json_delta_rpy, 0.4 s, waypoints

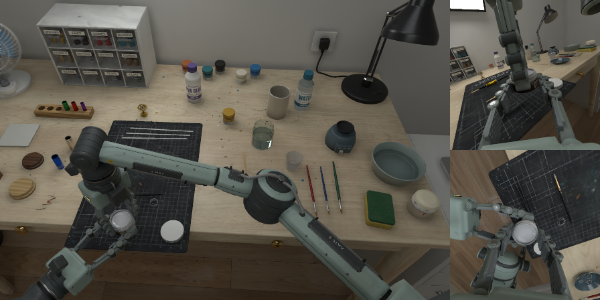R 667 8 92, 1 1 -100, 17 -99 0, 52. L 666 15 68, 17 -99 0, -99 -17 0, 49. Camera 234 84 755, 49 -45 -75, -67 -74 1

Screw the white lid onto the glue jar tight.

{"right": {"position": {"x": 0.8, "y": 0.2, "z": 0.5}, "rotation": {"roll": -0.1, "pitch": 0.6, "yaw": 0.1}, "grip": 0.59}, "left": {"position": {"x": 0.3, "y": -0.3, "z": 0.3}, "rotation": {"roll": 0.3, "pitch": -0.2, "yaw": 0.0}, "grip": 0.34}}
